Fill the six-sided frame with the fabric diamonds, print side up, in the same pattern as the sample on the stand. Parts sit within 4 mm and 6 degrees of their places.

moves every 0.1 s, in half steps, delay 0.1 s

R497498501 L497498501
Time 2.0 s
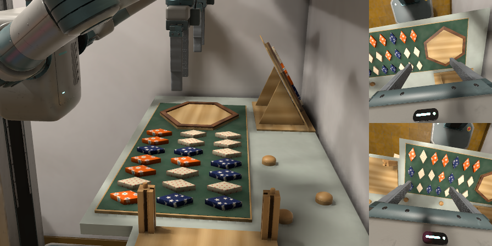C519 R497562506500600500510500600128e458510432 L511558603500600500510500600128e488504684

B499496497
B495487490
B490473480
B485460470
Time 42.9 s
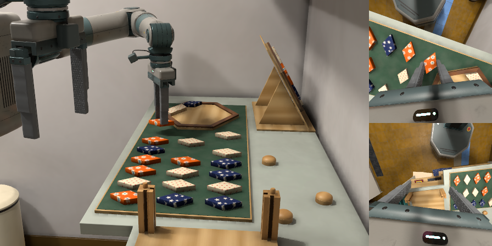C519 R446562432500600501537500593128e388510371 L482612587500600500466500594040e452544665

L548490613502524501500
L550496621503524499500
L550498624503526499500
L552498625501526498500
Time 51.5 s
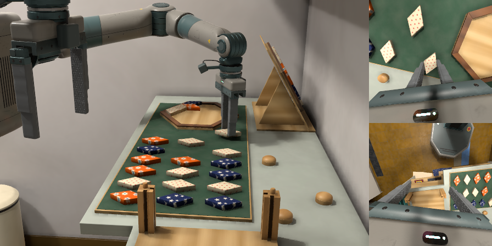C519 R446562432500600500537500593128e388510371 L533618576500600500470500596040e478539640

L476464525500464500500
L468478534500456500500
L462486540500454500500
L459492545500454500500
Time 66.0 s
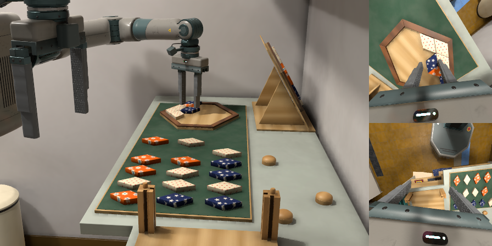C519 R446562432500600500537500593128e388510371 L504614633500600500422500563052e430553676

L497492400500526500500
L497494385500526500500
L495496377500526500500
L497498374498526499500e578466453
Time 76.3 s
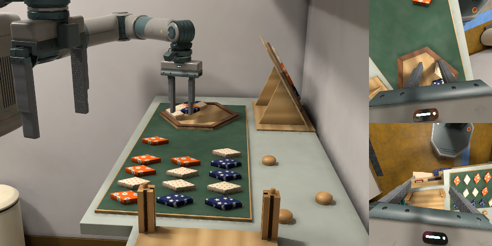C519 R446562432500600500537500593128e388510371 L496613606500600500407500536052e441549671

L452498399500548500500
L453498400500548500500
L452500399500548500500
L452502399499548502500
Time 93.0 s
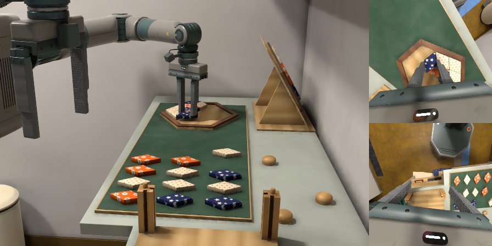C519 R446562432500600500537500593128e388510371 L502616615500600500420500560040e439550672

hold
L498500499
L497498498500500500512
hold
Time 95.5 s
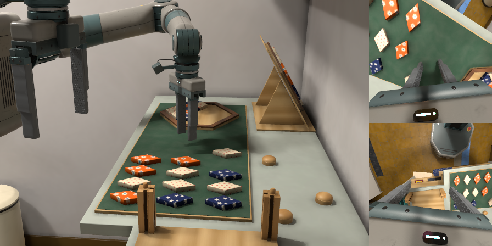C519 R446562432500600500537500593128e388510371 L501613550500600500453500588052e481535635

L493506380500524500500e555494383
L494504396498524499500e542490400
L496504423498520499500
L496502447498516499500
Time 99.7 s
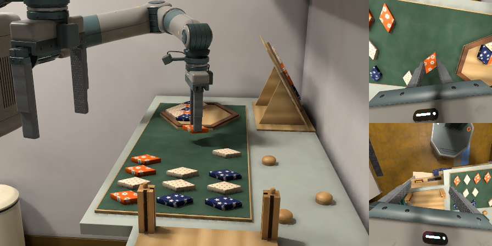C519 R446562432500600501537500593128e388510371 L509611567500600499485501599040e474538645

L526498639503512499500
L525498636503512499500
L525498636503510499500
L525498636503510499500
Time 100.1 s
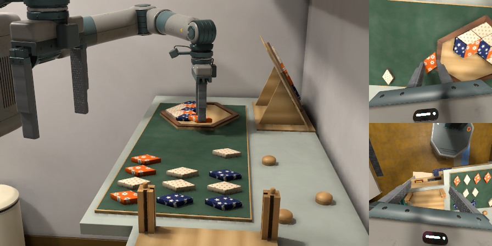C519 R446562432500600501537500593128e388510371 L513611590500600499492501600040e461542658

L525498636501510498500
L525496636501512498500
L527498637501512498500
L527500637503512499500
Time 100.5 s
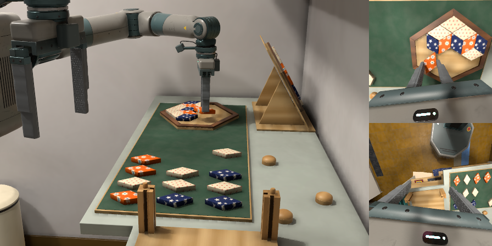C519 R446562432500600501537500593128e388510371 L517611611500600499497501600040e450546666

L527502637503510499500
L525502634503510499500
L522504622501510498500
L519504606501510498500
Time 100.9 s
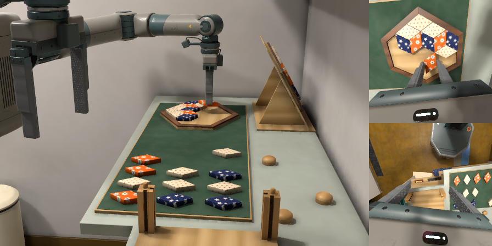C519 R446562432500600500537500593128e388510371 L522612637500600499505501600040e443548670

L516502578501510498500
L511500553503508499500
L506500528
hold
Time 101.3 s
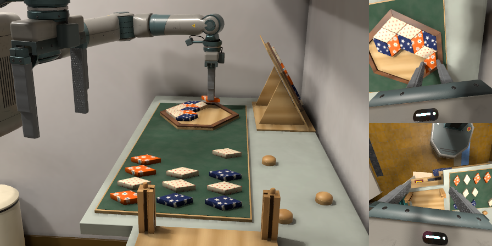C519 R446562432500600500537500593128e388510371 L524613652500600499511501599040e441549671

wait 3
L498496499
hold
L498494496
hold
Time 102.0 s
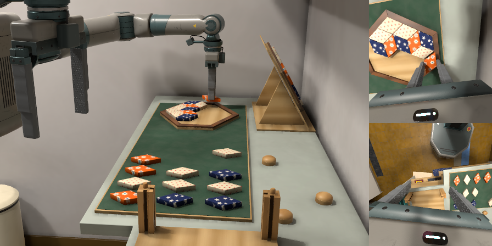C519 R446562432500600500537500593128e388510371 L525613654500600500511500599040e441549671

hold
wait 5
L500506500
L501514498500502500500
L501518498
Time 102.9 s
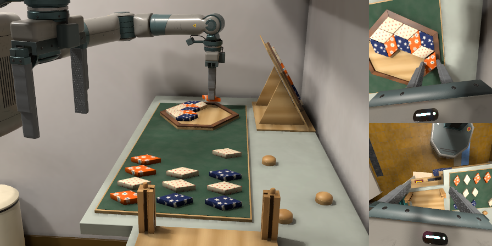C519 R446562432500600500537500593128e388510371 L525613654500600500511500599040e442549671

L499514497
L495508497
L492504497
L492508497
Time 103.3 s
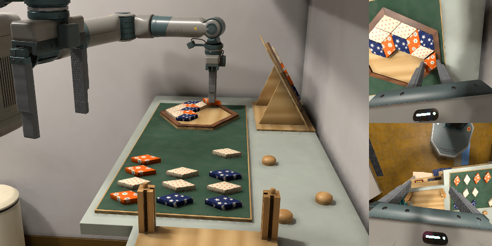C519 R446562432500600500537500593128e388510371 L525616654500600500512500599040e442549671

L494510498
L496510499
L497506501
hold
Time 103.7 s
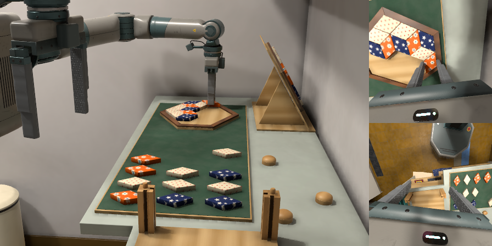C519 R446562432500600500537500593128e388510371 L525618653500600500512500599040e441549671

L498498499500500500512
hold
hold
hold
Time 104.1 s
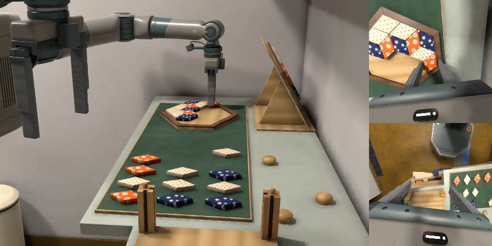C519 R446562432500600500537500593128e388510371 L525618653499600500512500599052e441549671

hold
L498484499
L498472496
L497468486499498497500
L498476470501494498500
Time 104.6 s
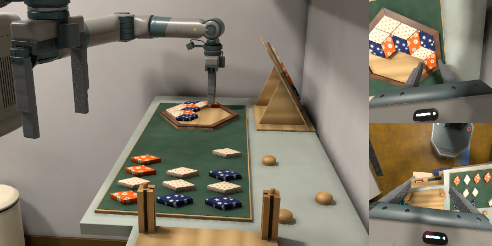C519 R446562432500600500537500593128e388510371 L525616653500600500512500599052e442549671

L499484444500492500500
L501490419500488500500
Re502498501 L501494393500488500500e538484479
L500496376500486500500
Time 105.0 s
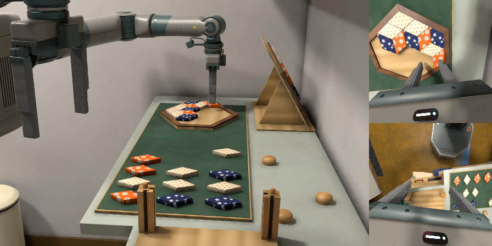C519 R446562432500600500537500593128e388510371 L525613644500600500507500600052e443548670

L500494369500486500500
L500496366500486500500
L500498366497488501500
L501498364497488501500
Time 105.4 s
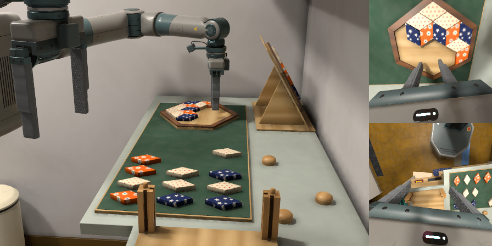C519 R446562432500600500537500593128e388510371 L526613622500600501499499600052e451545665

L501496364497486501500e567478446
L502496362500486500500e572478437
L501496364500486500500e570474434
L501498364500488500500
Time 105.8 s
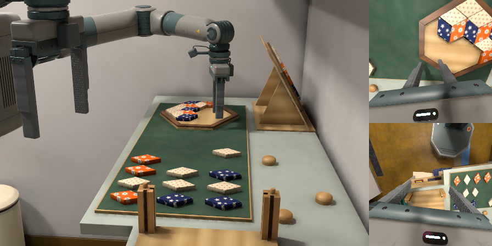C519 R446562432500600500537500593128e388510371 L527613602500600500492500600052e462542657

L500498366498486499500
L500496366498486499500
L500498366498486499500
L503500365498488499500
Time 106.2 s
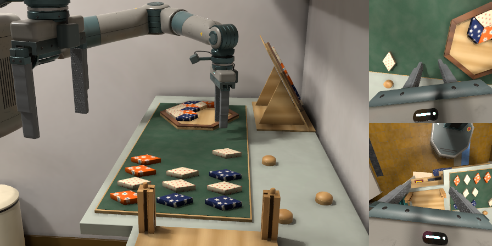C519 R446562432500600500537500593128e388510371 L528613576500600501483499598052e474539645

L503502365498488499500e565484397
L501504367498486499500
L499504377500486500500
L500504395498486499500
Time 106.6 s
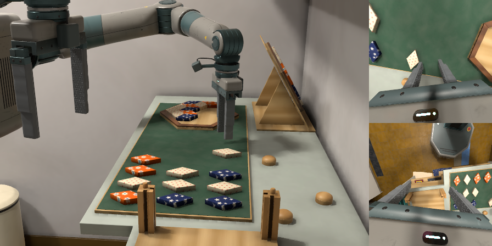C519 R446562432500600500537500593128e388510371 L529614554500600501475500597052e485536629

L500504421498490499500
L499502447498492499500
L499500473
hold
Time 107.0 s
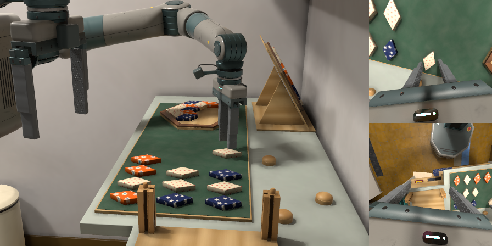C519 R446562432500600501537500593128e388510371 L529615541500600501469500595052e491536616

hold
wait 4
L499500502
hold
hold
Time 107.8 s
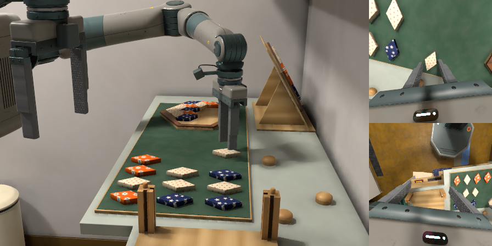C519 R446562432500600501537500593128e388510371 L529615540500600500469500595052e492536615

hold
L499508502
L498520503
L498526503
L496524502
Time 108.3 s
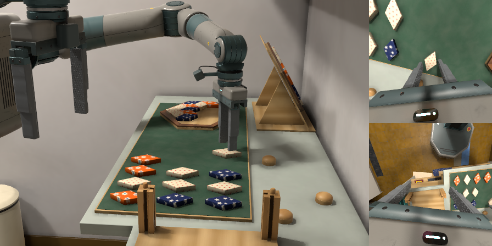C519 R446562432500600501537500593128e388510371 L530616540500600500469500595052e492537616

L496516502
L497508501
hold
hold
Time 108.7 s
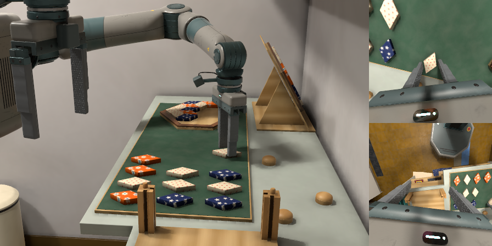C519 R446562432500600501537500593128e388510371 L529620540500600500469500595052e492538616

L497500501500500500460
L497500501500500500460
L497498501500500500460
L500498500500500500490
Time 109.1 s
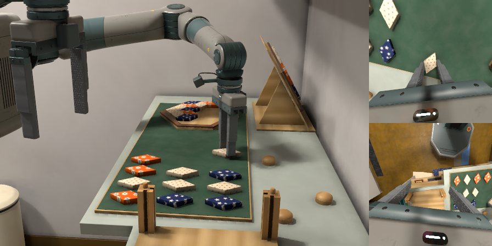C519 R446562432500600501537500593128e388510371 L529620540500600500469500595040e492539616

L500496500500500500490
L498484499500500500490
L496468502
L496456509500492500500
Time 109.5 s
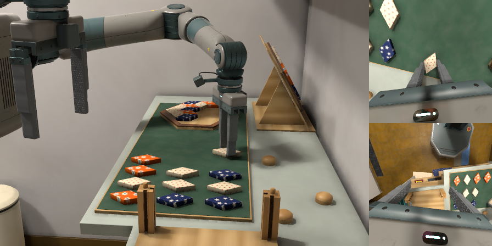C519 R446562432500600501537500593128e388510371 L529620540500600500469500595040e492539615

L495454523500482500500e491478518
L492462541500470500500e485480531
L489472557500462500500e478484545
L485482577500456500500
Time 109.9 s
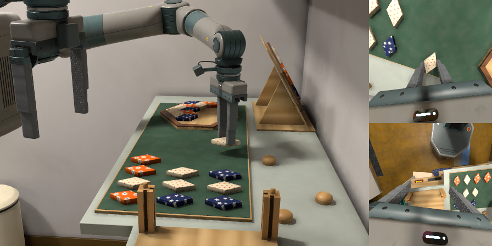C519 R446562432500600501537500593128e388509371 L529612544500600500458500591040e490535619

L483490587500454500500
L483494594500454500500
L482496596502454501500
L482498596502452501500
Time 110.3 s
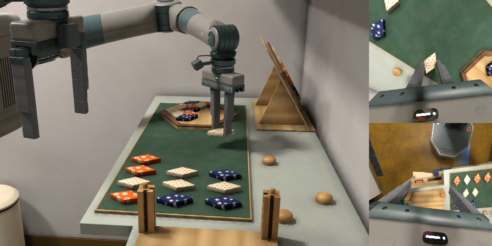C519 R446562432500600501537500593128e388510371 L526611559501600500436500577040e484535630

L482498596502452501500
L482498596500452500500
L482498596500454500500
L482498596500454500500e448512561
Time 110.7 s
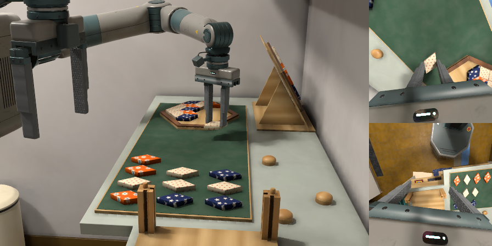C519 R446562432500600501537500593128e388510371 L523611575500600500417500556040e475537643

L481498595500454500500e443508561
L481498595502454501500
L482496596500454500500
L483498594502454501500
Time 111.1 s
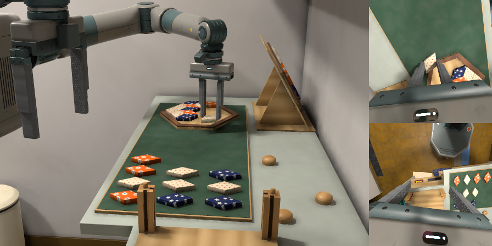C519 R446562432500600501537500593128e388510371 L520611591500600500405500532040e465539654

L483498594500452500500
L483500594502452501500
L482500596500452500500
L482500596503454499500
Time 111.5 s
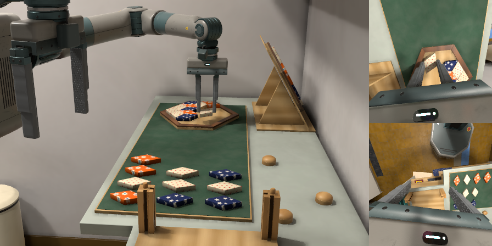C519 R446562432500600501537500593128e388510371 L517611607500600499400500504040e455543663

L482502593503454499500
L483504584503454499500
L485506574500454500500
L488504554500462500500
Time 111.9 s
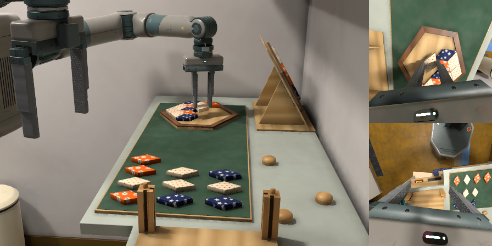C519 R446562432500600501537500593128e388510371 L515612623500600500403500477040e445547669

L492502538500470500500
L495498518
L497498508
L499496502501498498500
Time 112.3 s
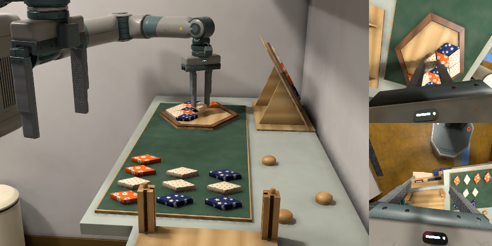C519 R446562432500600500537500593128e388510371 L513613629500600500408500461040e440549672

L497498501
hold
hold
hold
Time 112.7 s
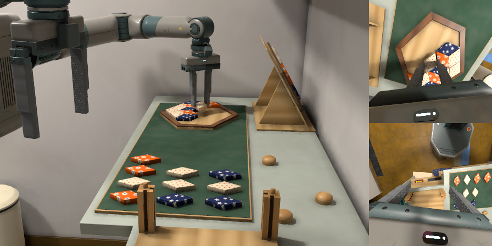C519 R446562432500600500537500593128e388510371 L513613630500600500408500461040e439549672

hold
hold
hold
hold
L498496496
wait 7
L496504499500498500500
L496512499
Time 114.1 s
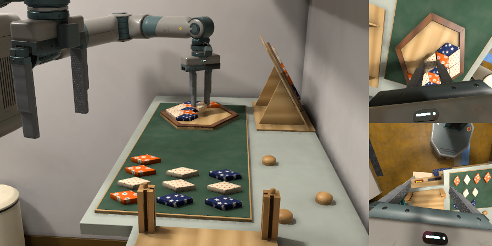C519 R446562432500600500537500593128e388510371 L513613629500600500408500461040e440549672

L496516499
L496514499
L493508500
L491504499
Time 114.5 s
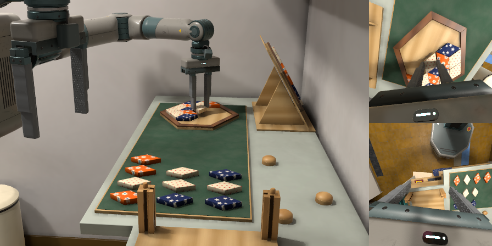C519 R446562432500600500537500593128e388510371 L513615629500600500408500460040e439550672

L491504499
L494504498
L497504501
L497502501
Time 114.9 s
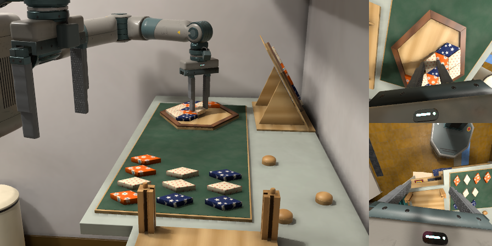C519 R446562432500600500537500593128e388510371 L512617629500600500408500460040e439550672

hold
L498500499500500500512
L498498499
hold
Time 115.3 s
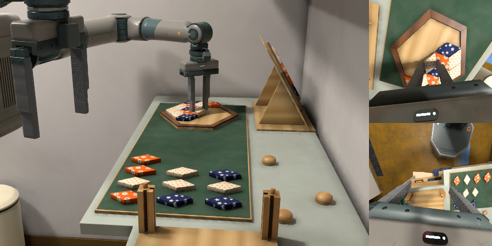C519 R446562432500600500537500593128e388510371 L512617629500600500408500460041e438550672

hold
hold
L498488499
L497478498
L493476488500508500500
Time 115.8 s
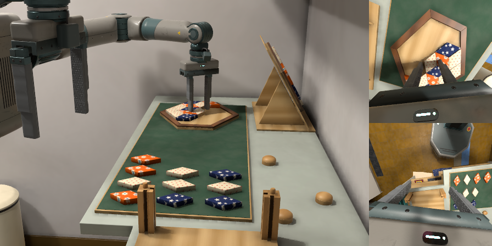C519 R446562432500600500537500593128e388510371 L512617629500600500408500460052e439550672

L487478472500518500500
L476486449500530500500
L469490427500538500500
L461494407500544500500
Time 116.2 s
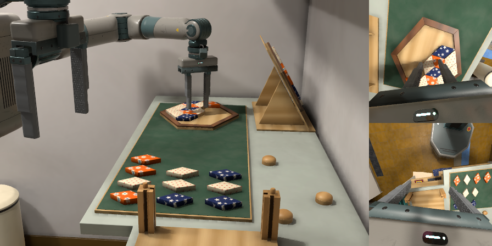C519 R446562432500600500537500593128e388510371 L510614624500600500404500470052e439549672

L456494392500546500500
L452496384500548500500e545480472
L449498380500548500500e554474466
L448498382499546502500e559470462
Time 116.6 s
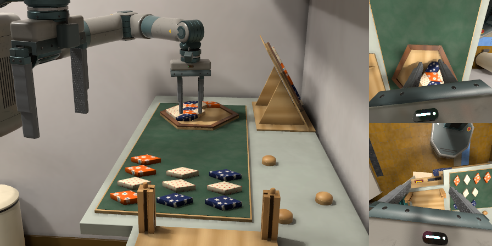C519 R446562432500600500537500593128e388510371 L503613606500600501400500497052e445548669

L449498380499546502500
L449496380499546502500
L449498380499548502500
L449498380497548501500
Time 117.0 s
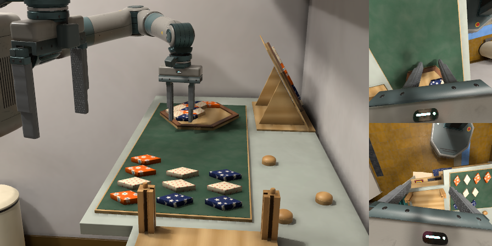C519 R446562432500600500537500593128e388510371 L496613586500600501403500524052e455543662

L449498380497548501500
L451498382497546501500e582466412
L451498382499546502500
L451500382499546502500
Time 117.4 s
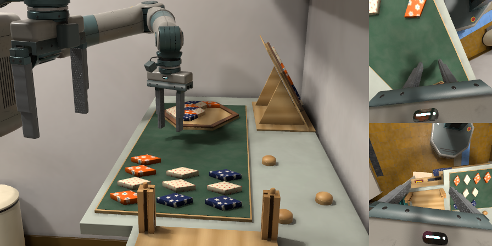C519 R446562432500600500537500593128e388510371 L488613566500600500413500550052e469538650

L449500380499548502500
L448502382498548499500
L450504383498548499500e569482373
L455506394497546501500e556482382
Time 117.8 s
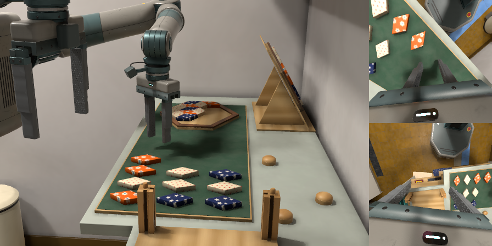C519 R446562432500600500537500593128e388510371 L481613548500600501428499570052e483533631

L461504407499544502500e546490389
L470504433499538502500e531496420
L478502454500530500500
L487502477498518499500
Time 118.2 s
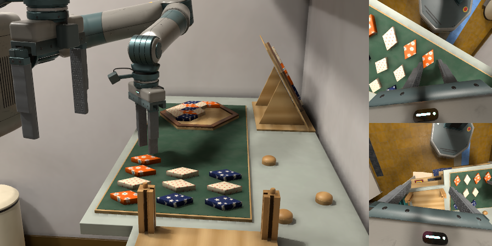C519 R446563432500600501537500593128e388509371 L474615530500600501451499587052e492531612

hold
hold
L500498500499502502500
hold
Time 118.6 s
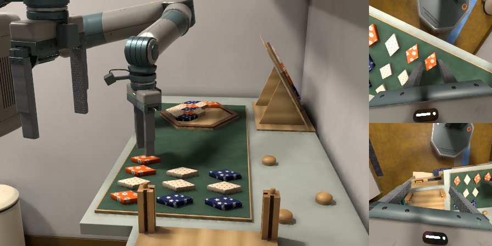C519 R446562432500600501537500593128e388510371 L473615528501600500456500590052e493531609

hold
hold
L499510502
L499520502
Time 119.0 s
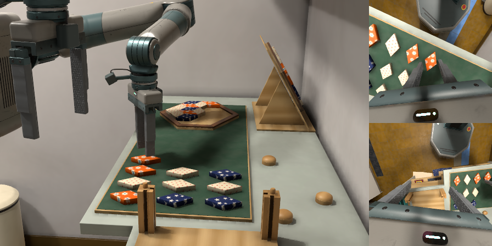C519 R446562432500600501537500593128e388510371 L474615528500600500456500590052e493531609

L499528502
L499524502
L497518501
hold
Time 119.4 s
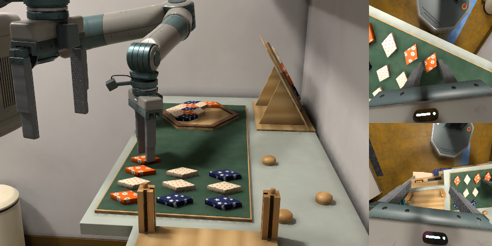C519 R446562432500600501537500593128e388510371 L474619528499600500456500590052e494534609

hold
L499500502
L499500502500500500460
L499500502500500500460
L499498502500500500460
